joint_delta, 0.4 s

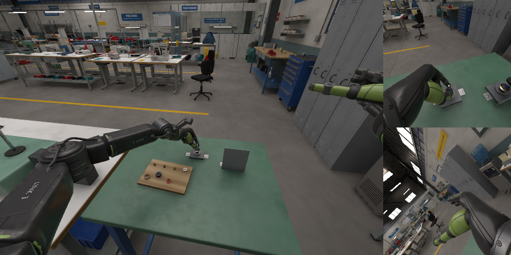R joints 80 54 -47 141 18 -91 149, 478 -186 448, 84 55 2, 54 -83 11, 96, tips 15 -12 123, 21 106 124, 4 106 125, -13 107 122, -28 104 102. L joints 79 37 -87 70 -100 35 -128, 671 138 61, 4 -55 -83, -100 -9 0, 2, tips 16 -34 124, 16 -58 125, 6 -44 69, -10 -41 61, -22 -40 55. Torso joints 447. Base. Camera 110 22 537, 81 21 -54, 25 -97 0

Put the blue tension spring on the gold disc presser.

L500500500500500500500549t499541500i497462501m500501504r500500502l501501502 B500500500
